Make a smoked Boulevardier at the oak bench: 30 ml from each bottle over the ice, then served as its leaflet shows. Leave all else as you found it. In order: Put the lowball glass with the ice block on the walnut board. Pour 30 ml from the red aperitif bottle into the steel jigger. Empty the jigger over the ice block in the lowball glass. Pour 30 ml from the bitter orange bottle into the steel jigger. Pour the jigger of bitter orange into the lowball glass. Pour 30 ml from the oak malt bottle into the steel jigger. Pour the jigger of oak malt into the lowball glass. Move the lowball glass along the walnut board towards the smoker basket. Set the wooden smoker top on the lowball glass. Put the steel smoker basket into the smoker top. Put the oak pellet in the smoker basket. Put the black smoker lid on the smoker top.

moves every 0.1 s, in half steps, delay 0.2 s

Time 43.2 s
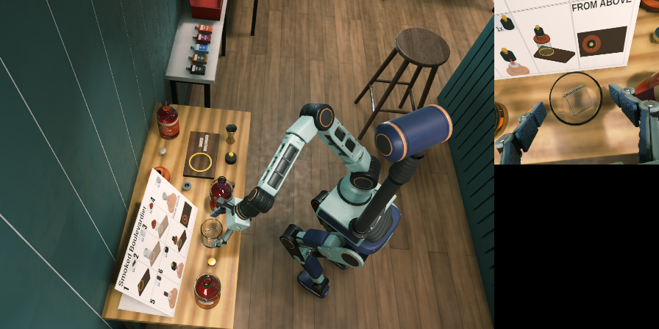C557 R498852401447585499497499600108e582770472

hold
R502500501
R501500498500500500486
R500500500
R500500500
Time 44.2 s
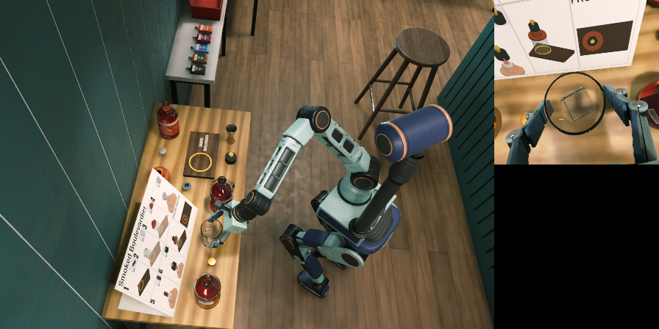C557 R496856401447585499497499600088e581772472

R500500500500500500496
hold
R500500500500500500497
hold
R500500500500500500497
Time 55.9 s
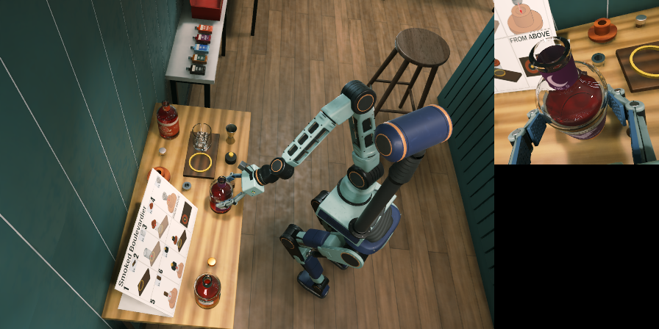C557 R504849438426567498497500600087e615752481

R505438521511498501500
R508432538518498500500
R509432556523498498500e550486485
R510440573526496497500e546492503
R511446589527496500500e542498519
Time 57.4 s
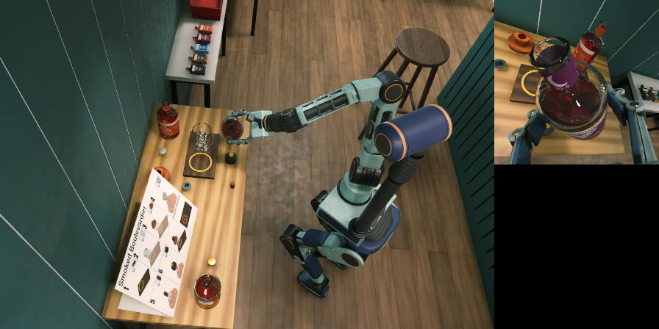C557 R513821499430563534488443581087e643751494

R509512601530496498500
R506526595530498498500
R505538592533498497500
R499550580531498496500e467522544
R498558571529498497500e464542576
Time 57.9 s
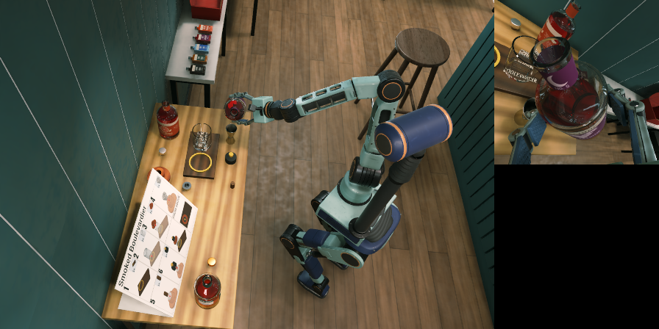C557 R515826528430553547484423562087e644752496

R496564556524498497500
R493556539521498497500
R494546526517498497500
R494534517513498497500
R497518510507500499500
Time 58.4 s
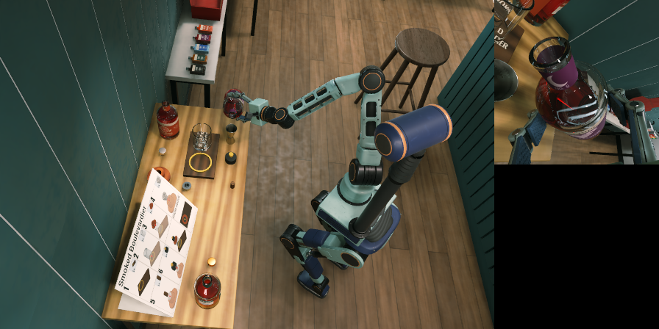C557 R514841543430544557480412543087e635762513

R501506503504500500500
R503500499
hold
hold
hold
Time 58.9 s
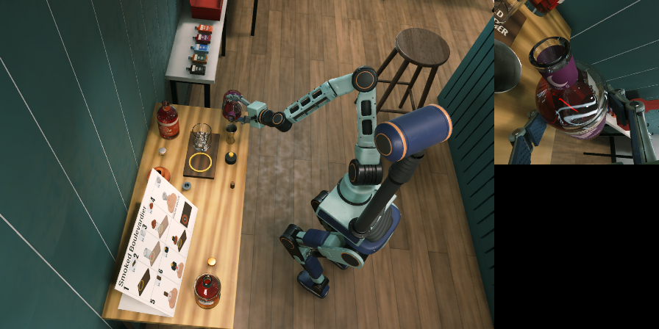C557 R513848546430541558479410538087e631767518

hold
hold
hold
R503492499
hold
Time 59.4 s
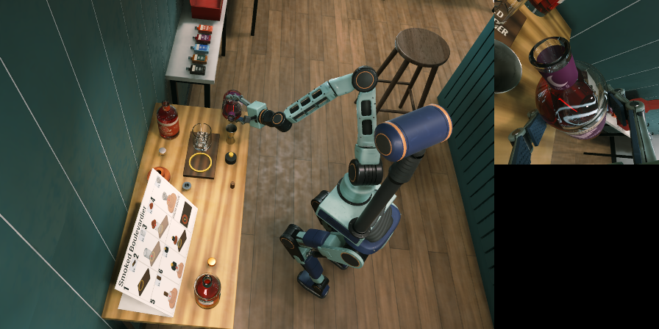C557 R512848546430541558479410538087e631767518

hold
hold
R502500496505498498500
R502502496509496496500
R500500496513494491500
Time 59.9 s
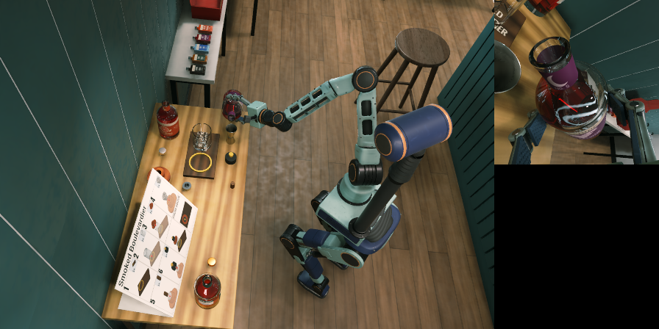C557 R513847546430541558478410538087e631767518

R499496497516494490500
R499494497516492490500
R499492497515492488500
R499488497514494489500
R497484496513494491500
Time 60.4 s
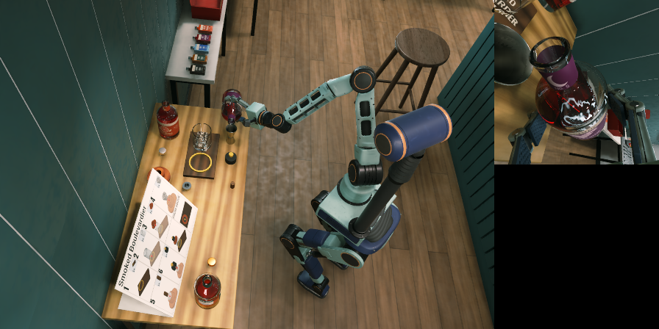C557 R512849546430541559468409525087e629766516

R500486500511494492500
R500486500510494494500
R500490500508496497500
R500490500505498498500
R501492498504500497500
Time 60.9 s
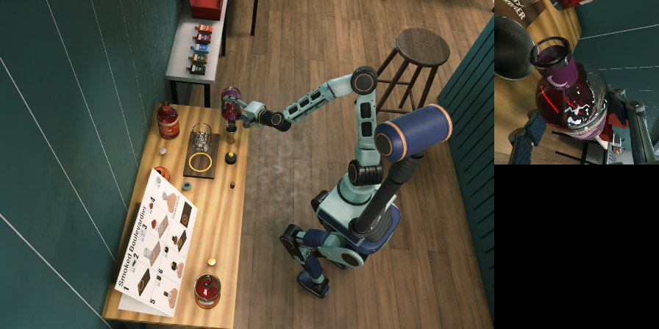C557 R511847546430541559460410515087e628763512

hold
R501494498504500502500
hold
hold
hold
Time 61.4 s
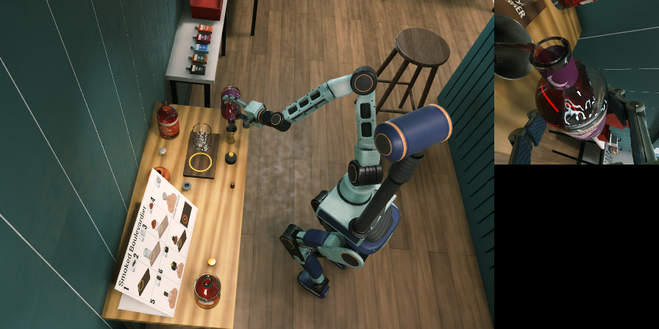C557 R511846546430540559458410513087e628762511

hold
hold
hold
hold
hold
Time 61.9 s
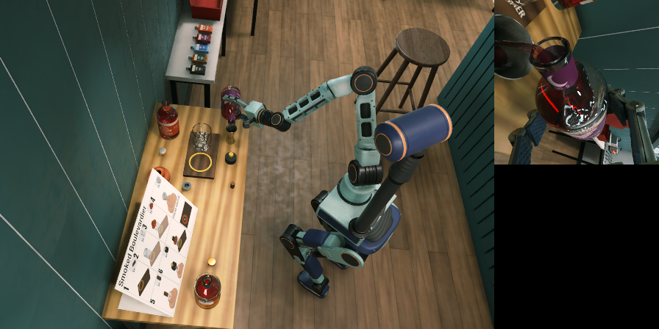C557 R511846546430540559458410513087e628762511

hold
hold
hold
hold
hold
